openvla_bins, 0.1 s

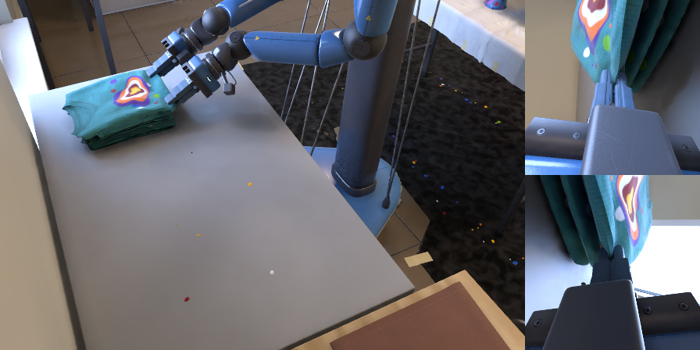R -297 -274 1357, -77 64 3, -41 -46 -79, 5. L -231 -188 1272, -77 63 3, 41 46 79, 6. Base. Camera 832, 0 -71 -71

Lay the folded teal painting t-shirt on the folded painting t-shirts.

128 128 128 128 129 129 0 128 128 128 128 128 128 14 128 128 128
